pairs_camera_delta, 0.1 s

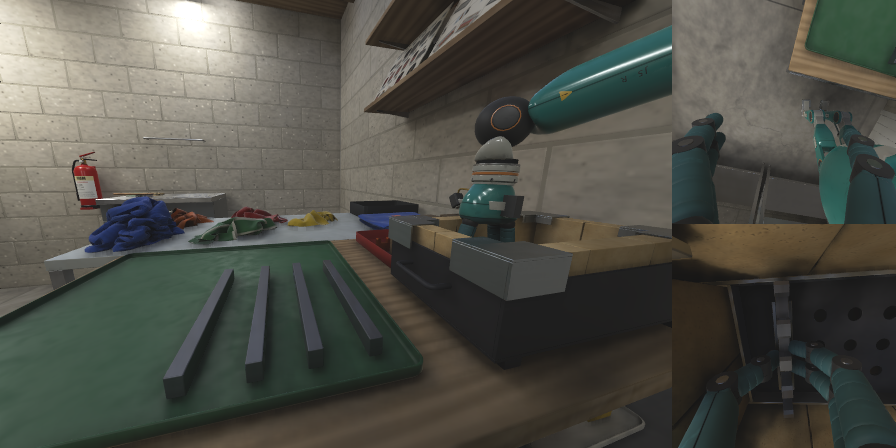R 233 83 371, -6 98 18, 97 1 25, 5, tips 0 -10 145, 12 12 146, -12 12 146. L -414 -78 -91, 0 98 20, 90 -9 43, 126, tips 0 75 145, 12 -74 147, -12 -74 147. Base. Head -26 12. Camera 209, 0 -98 -20

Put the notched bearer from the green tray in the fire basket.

R: position x=-1 y=+2 z=+1 rotation rx=+0.0 ry=+0.0 rz=+0.1 grip=-5 thumb thumb_x=+0 thumb_y=+31 thumb_z=-19 index index_x=+0 index_y=-27 index_z=-15 middle middle_x=+0 middle_y=-27 middle_z=-14 | L: position x=+0 y=+0 z=+0 | base forward=+0 left=+0 turn_left=+0.0 | head pan=+0.1 tilt=+0.0
